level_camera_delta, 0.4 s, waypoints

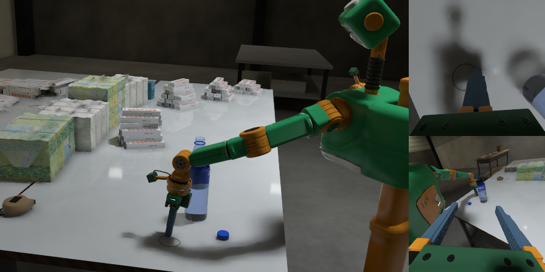R 457 354 1526, -82 21 -54, -48 28 83, 80. L -66 668 1144, -15 99 3, 20 0 98, 0. Camera 681, 2 31 95, 100 -6 0

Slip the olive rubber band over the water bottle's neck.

R499500499500500500500 L502418503502513507500
